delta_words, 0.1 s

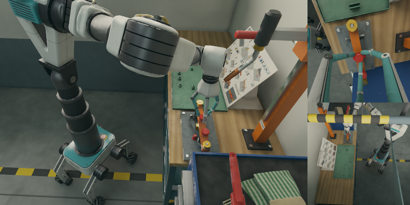R 227 681 564, 5 100 -6, 72 -8 -69, 28, tips 0 -20 199, 20 3 199, -14 16 199. Base. Camera 1583, 1 72 69, 100 -2 0

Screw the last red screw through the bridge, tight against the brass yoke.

R up 6 tipaway 0 open 1t500499500i501502500m499499500 B500500500
